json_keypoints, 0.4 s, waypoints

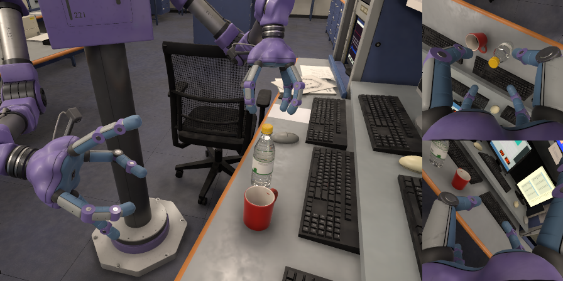R 759 -32 251, 39 87 -29, 91 -41 0, 76, tips 0 -47 179, 146 0 157, 0 48 179, -146 0 157. L 582 378 268, 34 -16 -93, -89 -36 -27, 119, tips 0 69 179, 69 0 179, 0 -69 179, -70 0 179. Camera 1196 -50 621, -78 32 -54, 38 93 0
{"right": {"points": [712.3, -137.2, 285.5, 715.7, -12.8, 250.9, 802.9, -51.9, 250.8], "thumb": [0.0, -47.4, 178.6], "index": [145.6, 0.0, 157.3], "middle": [0.0, 47.8, 179.0], "ring": [-145.6, 0.0, 157.3]}, "left": {"points": [541.1, 397.2, 379.6, 520.0, 353.0, 249.8, 644.3, 403.6, 287.1], "thumb": [0.0, 69.5, 178.7], "index": [69.5, 0.0, 179.1], "middle": [0.0, -69.4, 179.1], "ring": [-69.5, 0.0, 179.1]}}

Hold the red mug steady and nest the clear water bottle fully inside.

{"right": {"points": [713.1, -138.0, 285.5, 716.6, -13.7, 250.9, 803.5, -52.7, 250.8], "thumb": [0.0, -47.9, 179.0], "index": [145.9, 0.0, 157.7], "middle": [0.0, 47.3, 179.1], "ring": [-145.9, 0.0, 157.7]}, "left": {"points": [541.2, 397.4, 349.6, 524.5, 354.9, 221.2, 639.8, 401.7, 255.6], "thumb": [0.0, 64.5, 178.7], "index": [64.5, 0.0, 179.1], "middle": [0.0, -64.4, 179.1], "ring": [-64.5, 0.0, 179.1]}}
